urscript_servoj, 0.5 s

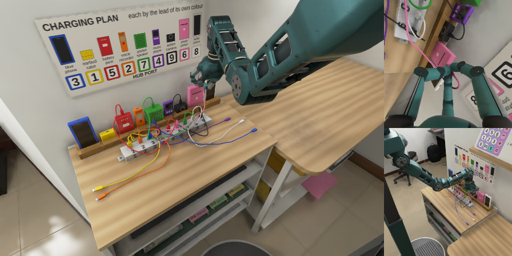R joints 20 32 77 0 -112 -21, 605 -155 177, 61 2 -79, 79 0 61, 2, tips 0 -2 146, 11 6 151, -11 6 151. Torso joints 810. Base. Camera 10 283 592, 61 -42 -67, -55 -83 1
servoj([0.3480, 0.5561, 1.3408, 0.0005, -1.9461, -0.3624])
rq_move(251)
set_thumb([0.000, -0.002, 0.146])
set_index([0.011, 0.006, 0.151])
set_middle([-0.011, 0.006, 0.151])
set_torso([0.810])
set_base([0.000, 0.000, 0.0000])

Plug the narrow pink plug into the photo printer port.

servoj([0.3554, 0.5950, 1.2619, 0.0009, -1.9056, -0.3682])
rq_move(240)
set_thumb([0.000, 0.007, 0.140])
set_index([-0.014, -0.008, 0.133])
set_middle([0.014, -0.008, 0.133])
set_base([0.000, 0.000, -0.0001])
